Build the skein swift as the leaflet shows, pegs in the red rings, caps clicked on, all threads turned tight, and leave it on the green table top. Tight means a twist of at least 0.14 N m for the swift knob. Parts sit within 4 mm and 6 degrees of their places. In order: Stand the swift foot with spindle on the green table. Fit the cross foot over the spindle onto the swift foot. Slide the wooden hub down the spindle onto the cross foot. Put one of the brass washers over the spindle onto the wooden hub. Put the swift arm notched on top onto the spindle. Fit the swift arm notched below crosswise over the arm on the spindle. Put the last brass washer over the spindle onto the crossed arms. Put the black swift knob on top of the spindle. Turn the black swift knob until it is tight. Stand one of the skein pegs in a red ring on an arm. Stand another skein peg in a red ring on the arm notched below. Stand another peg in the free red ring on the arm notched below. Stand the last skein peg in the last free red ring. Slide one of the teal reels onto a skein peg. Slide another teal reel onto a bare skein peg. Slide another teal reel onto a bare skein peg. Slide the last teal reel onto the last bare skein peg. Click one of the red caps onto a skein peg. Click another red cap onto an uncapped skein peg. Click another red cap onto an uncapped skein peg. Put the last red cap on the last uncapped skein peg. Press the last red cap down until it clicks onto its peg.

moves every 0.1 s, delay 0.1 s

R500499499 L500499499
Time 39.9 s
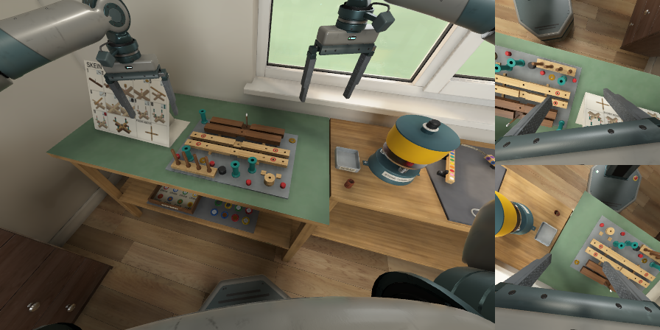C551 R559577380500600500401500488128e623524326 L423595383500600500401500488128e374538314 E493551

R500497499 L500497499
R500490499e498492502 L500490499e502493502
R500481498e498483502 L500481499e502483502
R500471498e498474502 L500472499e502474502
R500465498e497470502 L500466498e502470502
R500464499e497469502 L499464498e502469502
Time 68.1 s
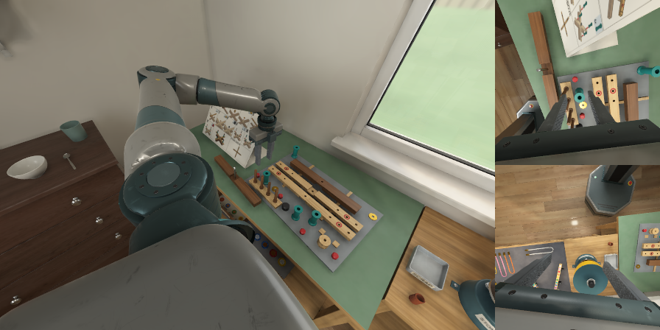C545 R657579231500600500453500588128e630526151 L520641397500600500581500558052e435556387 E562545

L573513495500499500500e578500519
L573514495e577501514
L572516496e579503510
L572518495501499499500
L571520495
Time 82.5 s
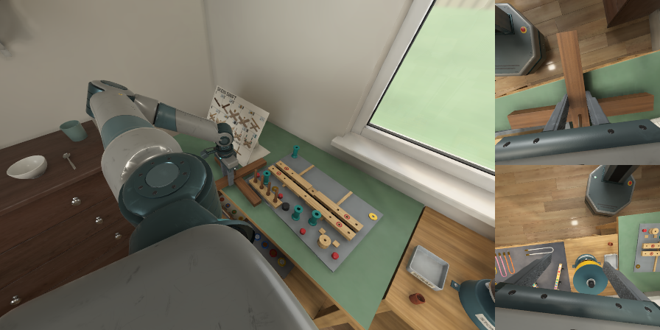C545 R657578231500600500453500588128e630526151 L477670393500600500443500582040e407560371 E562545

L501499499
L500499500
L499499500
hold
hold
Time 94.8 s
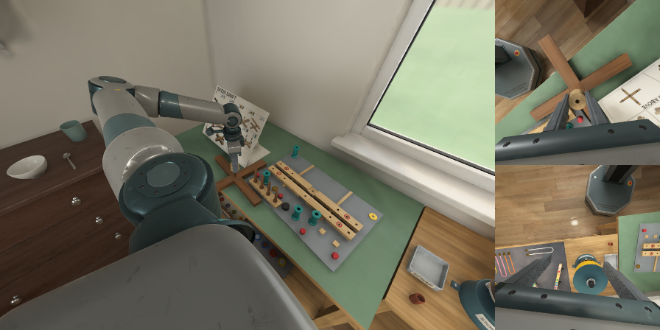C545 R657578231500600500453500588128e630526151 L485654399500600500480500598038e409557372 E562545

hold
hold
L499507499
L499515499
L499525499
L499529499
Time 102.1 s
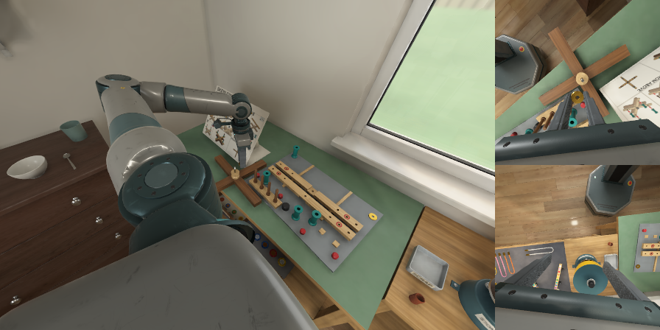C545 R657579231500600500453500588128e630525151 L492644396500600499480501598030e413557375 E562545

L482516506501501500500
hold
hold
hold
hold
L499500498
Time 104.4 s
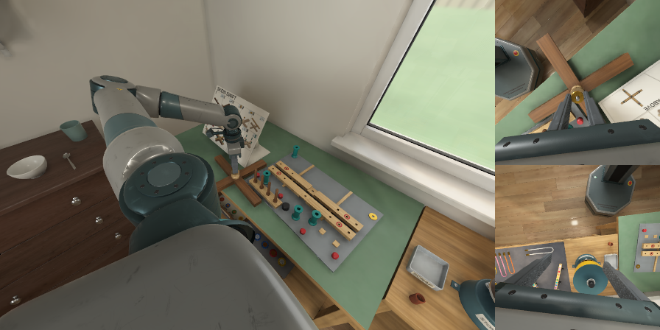C545 R657578231500600500453500588128e630525151 L485655398500600500481500598030e410557373 E562545

L500513499
L500512499
L500507499
L499503499500500500512
hold
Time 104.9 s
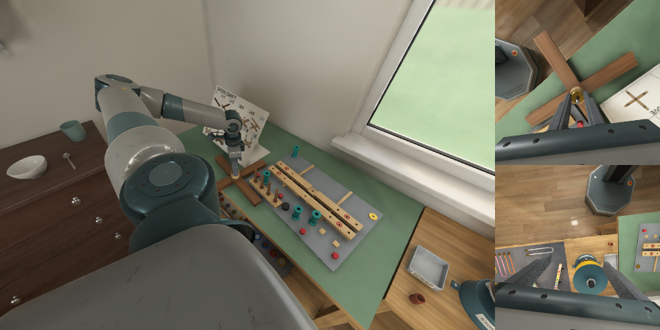C545 R657578231500600500453500588128e630525151 L485660398500600500481500598030e411557374 E562545

hold
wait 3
L500499499
hold
hold
hold
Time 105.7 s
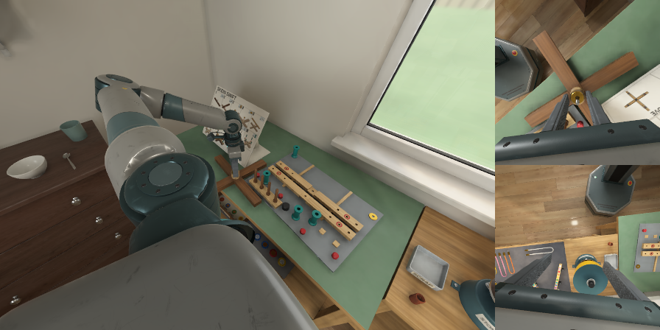C545 R657578231500600500453500588128e630525151 L485660399500600500481500598042e412557374 E562545

L500490499
L500479499
L503462498500501500500e493502494
L508451496500503500500e493502495
L523448493500508500500e507502505
L538455489500514500500
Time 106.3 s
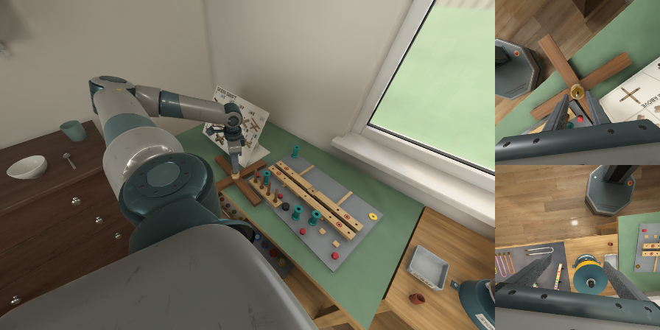C545 R657579231500600500453500588128e630525151 L486651398500600500482500598042e409558372 E562545

L553469486500520500500
L562482484500523500500
L566493482500524500500
L567500481500525500500
L567506481500525500500
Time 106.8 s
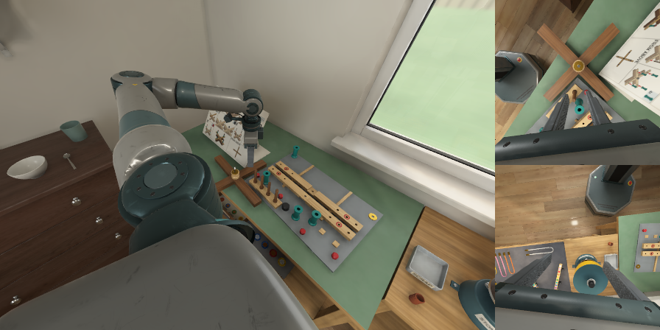C545 R657579231500600500453500588128e630526151 L506639393500600500507500600042e423556382 E562545

L567511481500525500500
L567514481500525500500
L567517481500524499500e575500520
L567519482500524499500e576501515
L567521482500524499500e575501511
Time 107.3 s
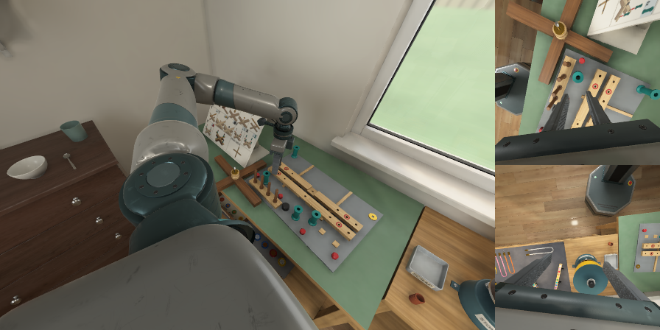C545 R657579231500600500453500588128e630526151 L533644386499600500541501591042e451556393 E562545

L565523482500524499500
L564525482500524499500
L562527483500523499500
L558529484500521499500
L546527487501517499500
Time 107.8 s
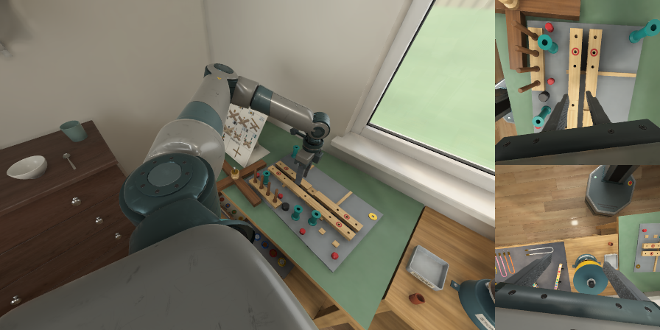C545 R657579231500600500453500588128e630525151 L560653379499600499569501573042e481558395 E562545

L531523491501512499500
L516514495
L506507497
hold
L500500499
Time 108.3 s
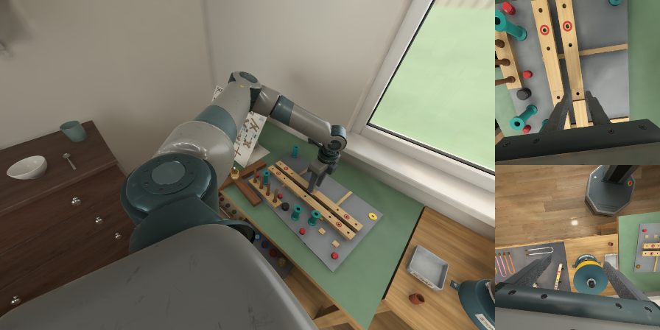C545 R656579230500600500453500588128e629525151 L572662376500600500580500560042e495562393 E562545

hold
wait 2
L499499500
L498499501
hold
hold
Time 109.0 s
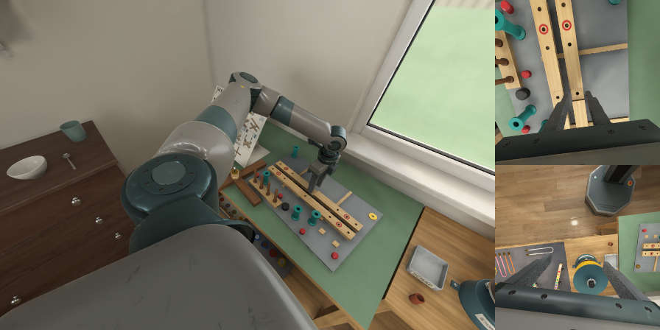C545 R656579230500600500453500588128e630525151 L573662376500600500580500560042e495562393 E562545

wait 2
L499503500
L499507500
L499511500
L499513500
L499513500
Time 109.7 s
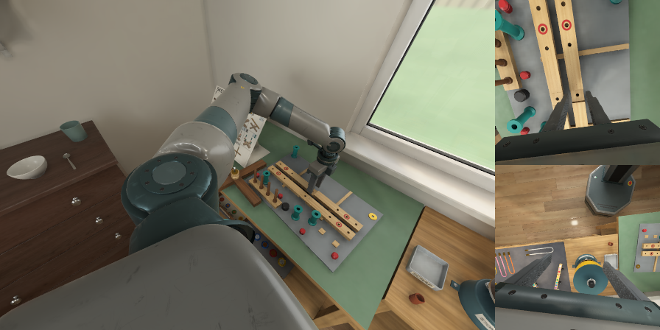C545 R656579230500600500453500588128e630525151 L572664376500600500580500560042e495563393 E562545

L499512499
L499508499
hold
hold
L500499499500500500480
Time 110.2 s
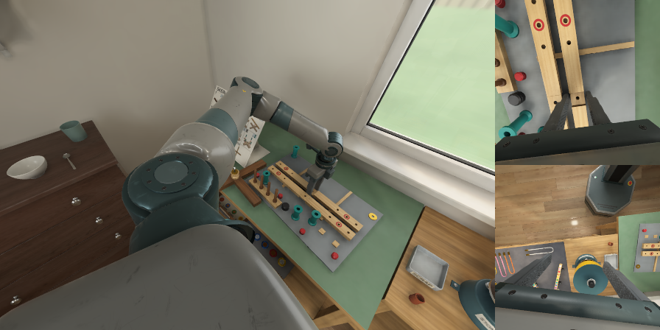C545 R656579230500600500453500588128e630525151 L572669377500600500580500560042e496566393 E562545

hold
hold
hold
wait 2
L499490500
L498479499e500489501
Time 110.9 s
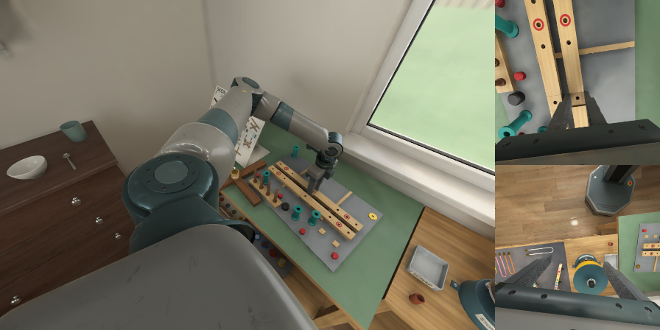C545 R656579230500600500453500588128e630525151 L572669376500600500580500560034e496566393 E562545

L495462498e493481503
L489449494e486476504
L476444489500501500500e472474506
L463446483
L449455479
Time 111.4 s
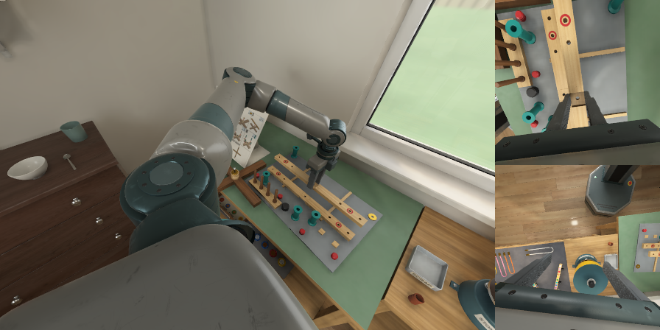C545 R656579230500600500453500588128e630525151 L568653375501600500580499560034e491559394 E562545

L441462477
L435470478
L432476480
L430482484
L428486488499501501500
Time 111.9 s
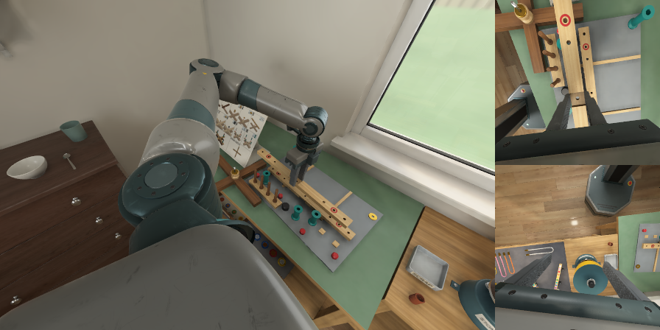C545 R657579231500600500453500588128e630525151 L545639366501600500580499560034e469554395 E562545

L427491495
L426494501
L427498510
L429500519500501501500
L434504529e426510462
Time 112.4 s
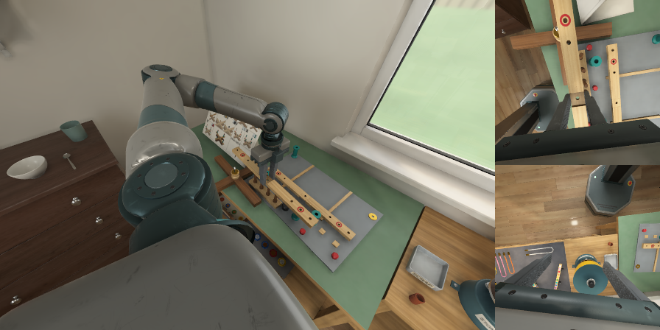C545 R657579231500600500453500588128e630525151 L516636367500600500581500559034e437555388 E562545

L439507537e435510463
L446511545
L452514550
L459518554501500500500
L466520554501501500500
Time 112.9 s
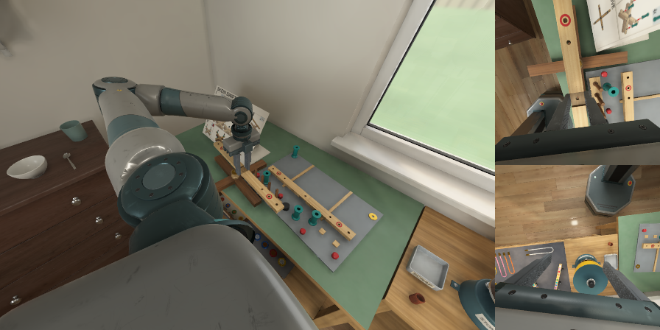C545 R657578231500600500453500588128e630525151 L493640383500600499582501558034e412558374 E562545

L475521545e494500495
L484519532e500501500
L492513517e503503502
L497506507
hold
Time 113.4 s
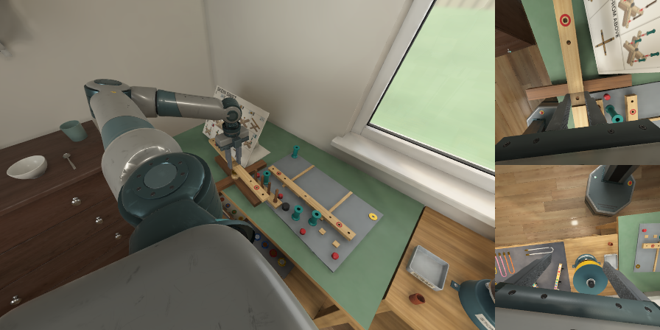C545 R657579231500600500453500588128e630525151 L485649398500600499582500557034e408559371 E562545

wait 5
L500498498
hold
L500498498
hold
hold
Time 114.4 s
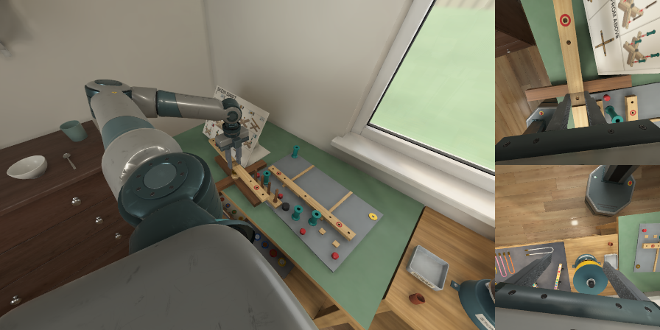C545 R657579231500600500453500588128e630525151 L485649399500600500582500557034e408559371 E562545

L500499499
L500502499
L499504499
L499506499
L499506500
L499506499
L499506499
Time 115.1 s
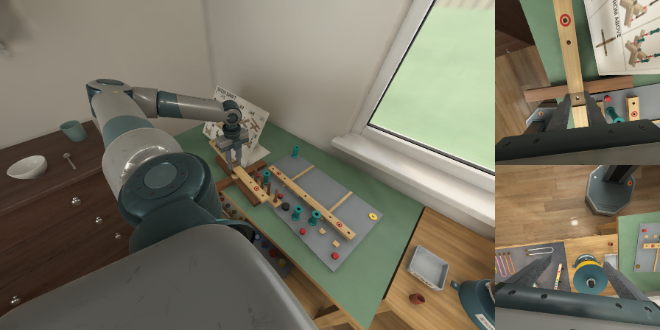C545 R657579231500600500453500588128e630525151 L485651399500600500582500557034e408559372 E562545

L500506499
L500505499
L500504499
L500503499
hold
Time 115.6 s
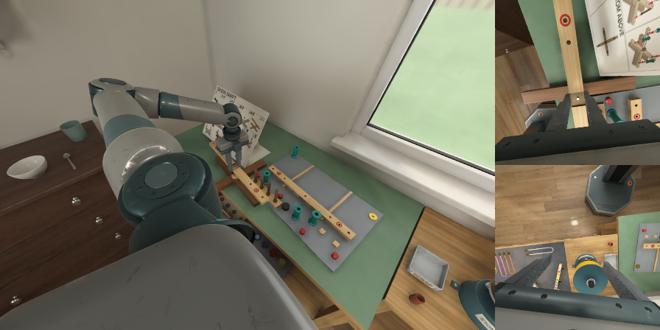C545 R657579231500600500453500588128e630525151 L485654399500600500582500557034e409559372 E562545

hold
hold
L500502498
L500507498
L499509498
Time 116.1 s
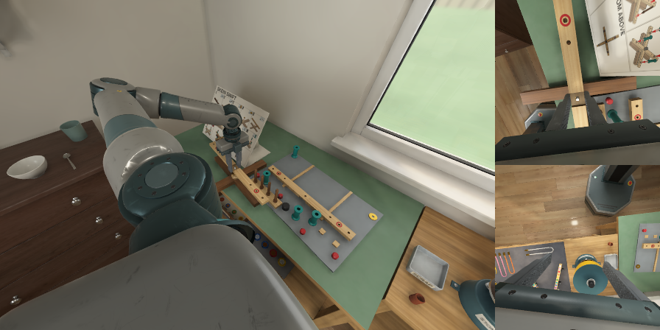C545 R657579231500600500453500588128e630525151 L485655399500600500582500557034e409558372 E562545

L499509499
hold
L499502499500499500512
hold
hold
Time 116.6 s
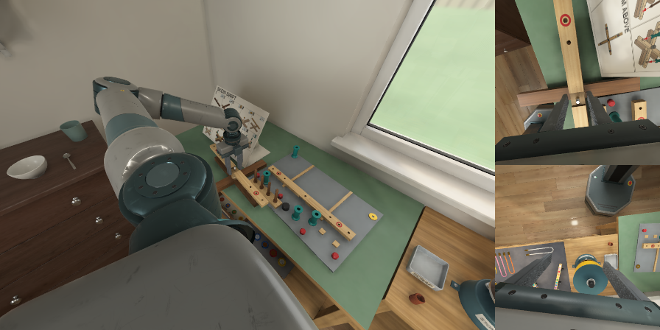C545 R657579231500600500453500588128e630525151 L485658399500600500582500558046e410558373 E562545

L500499499
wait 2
L500490499
L500480499
L505465499e495503496
L512456498
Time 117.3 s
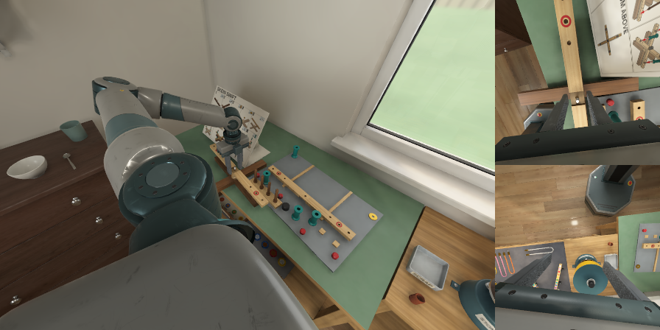C545 R657579231500600500453500588128e630525151 L485656399500600500581500558046e410558373 E562545

L529456496
L545463495
L559475493
L567485490
L569494486500499500500
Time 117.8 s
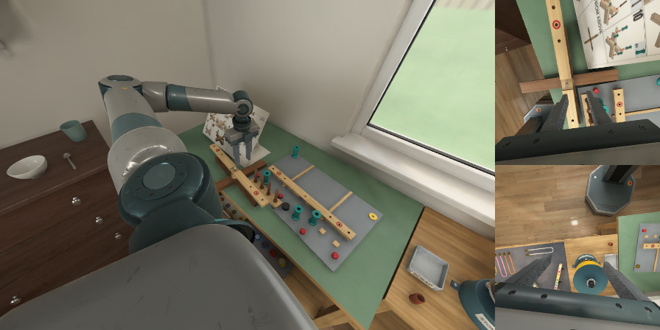C545 R657578231500600500453500588128e631525151 L498641398500600500582500558046e417558378 E562545

L569499482
L568504478
L567508475e570495526
L565512471e572495522
L563515469501499500500e572496517
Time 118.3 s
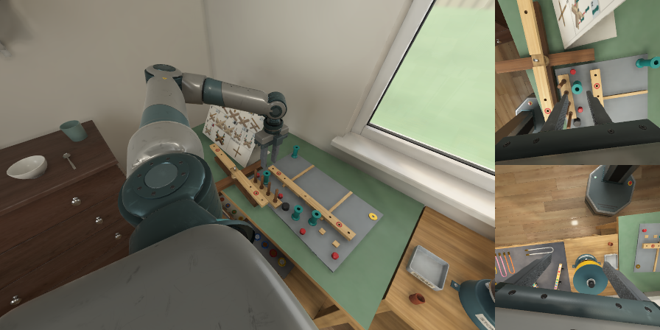C545 R657579231500600500453500588128e630525151 L525641391500600500581500559046e442555390 E562545

L560517466e572499513
L558519463
L555521459500499499500
L552523457
L548527457
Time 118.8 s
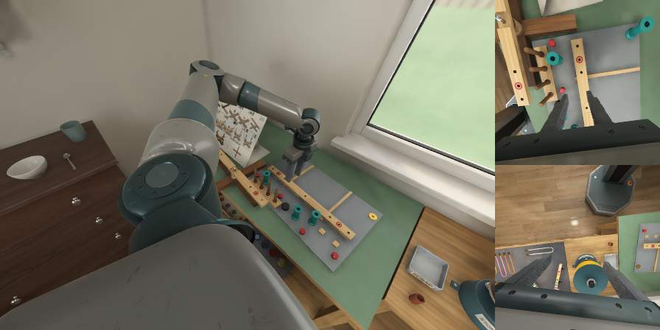C545 R657579231500600500453500588128e630525151 L550649378499600501580500560046e471555395 E562545

L543529458e561514495
L533528466e549514494
L521524476e536512494
L510516487
hold
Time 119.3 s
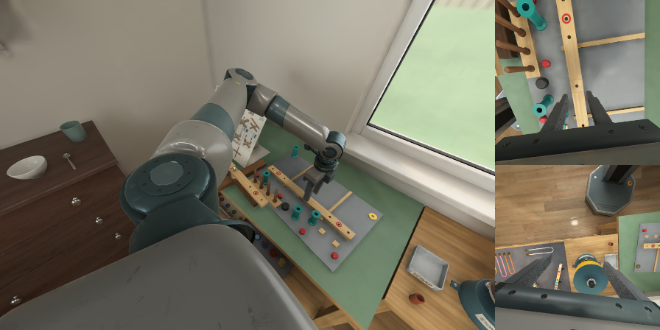C545 R656579231500600500453500588128e629525151 L566660363499600500580500560046e493560394 E562545

hold
L500499500
hold
hold
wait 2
L499499500
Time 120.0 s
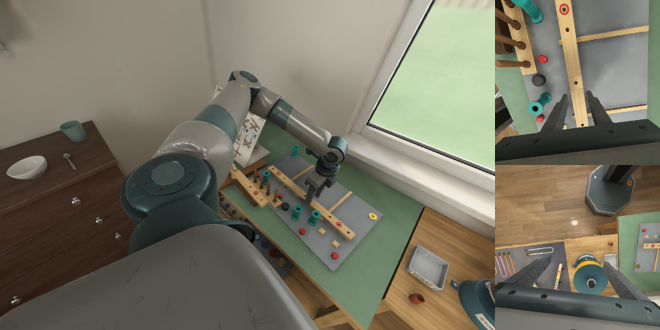C545 R656579231500600500453500588128e630525151 L567662362500600500580500560046e495562393 E562545

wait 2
L499507500
L498515500
L498519500
L498518499
L499512499
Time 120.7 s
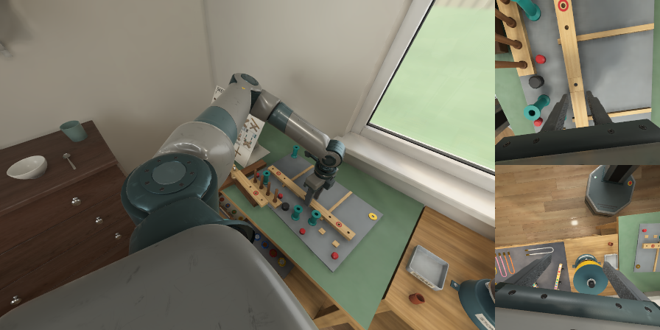C545 R656579231500600500453500588128e630525151 L567667362500600500580500560046e495563393 E562545

hold
hold
L499499499500500500476
hold
hold
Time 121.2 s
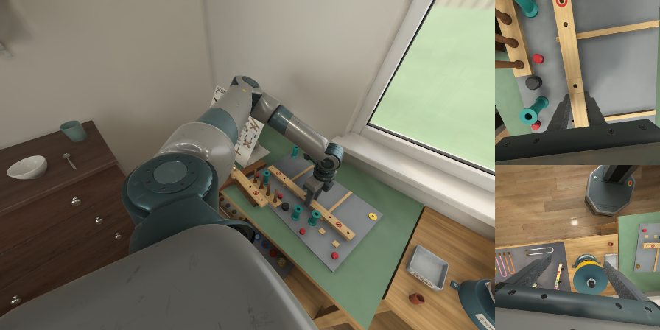C545 R656579231500600500453500588128e630525151 L567669362500600500580500560033e496565393 E562545

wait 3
L500489500
L499478500
L498459501500499500500
L495444502500497500500e487473504
L488434505500493500500e478470505
